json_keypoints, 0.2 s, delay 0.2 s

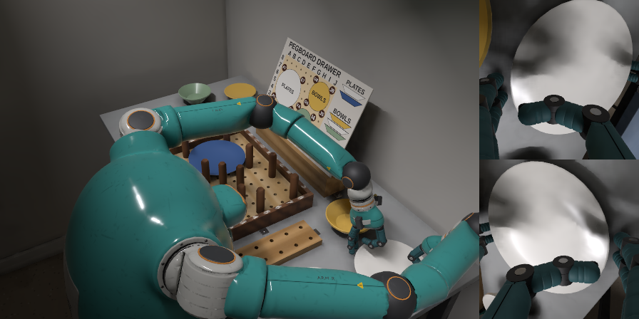R 569 -217 48, -19 36 -91, 40 -82 -41, 28, tips 0 25 111, 12 69 149, -12 70 148. L 523 -128 46, 18 -36 -92, 39 -83 40, 28, tips 0 -24 109, 12 -70 149, -12 -68 149. Base. Camera -107 -686 974, 31 72 -62, 91 -41 -2
{"right": {"points": [591.9, -260.3, 157.7, 559.8, -196.9, 58.1, 579.0, -236.2, 38.4], "thumb": [0.0, 24.5, 110.6], "index": [11.5, 68.8, 148.7], "middle": [-11.5, 70.4, 147.9]}, "left": {"points": [501.7, -85.2, 156.1, 532.7, -148.3, 55.9, 514.0, -108.6, 36.6], "thumb": [0.0, -24.0, 109.0], "index": [11.5, -69.6, 148.6], "middle": [-11.5, -68.3, 149.1]}, "base": [0.0, 0.0, 0.000]}

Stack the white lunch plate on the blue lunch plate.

{"right": {"points": [585.8, -249.4, 157.7, 553.8, -186.0, 58.1, 573.0, -225.3, 38.4], "thumb": [0.0, 24.5, 110.7], "index": [11.5, 69.5, 148.0], "middle": [-11.5, 70.3, 147.9]}, "left": {"points": [508.2, -97.0, 157.3, 539.4, -160.7, 57.4, 520.2, -119.9, 37.6], "thumb": [0.0, -22.7, 107.7], "index": [11.5, -70.2, 148.2], "middle": [-11.5, -67.9, 149.2]}, "base": [0.0, 0.2, 0.000]}
